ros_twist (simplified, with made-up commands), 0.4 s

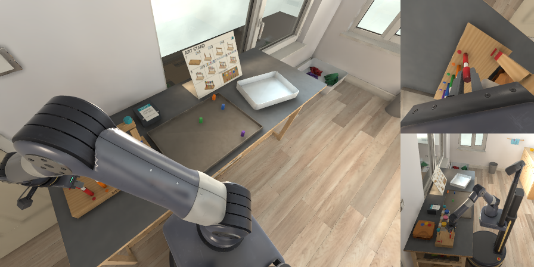R 439 386 156, 13 -11 -99, 61 80 -1, 17. Base. Camera 4 117 784, 51 -31 -80, -52 -86 0

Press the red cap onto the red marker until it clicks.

twist: {linear: {x: 0.000, y: 0.001, z: -0.025}, angular: {x: 0.00, y: 0.00, z: 0.00}}
gripper: {position: 0.009}
cmd_vel: {linear: {x: 0.000, y: 0.000}, angular: {z: 0.000}}
